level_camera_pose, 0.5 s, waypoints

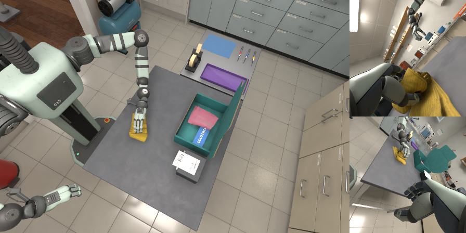R -370 774 34, 0 100 0, 82 -1 57, 40, tips 13 13 104, 17 66 105, 3 65 105, -10 66 102. L -152 893 362, -3 72 -69, 3 69 72, 41, tips 13 -12 104, 18 -66 105, 4 -65 105, -10 -66 103. Base. Camera 929, 5 89 44, 100 -5 0
R407693259500600500582499557040t500500500i500500500m500500500r500500500 L462723341497572431503569572041t500500500i500500500m500500500r500500500 B500500500

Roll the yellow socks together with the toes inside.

R408693259500600501582499557040 L462718348497580440503560580059t500510500i500489500m500489500r500490500
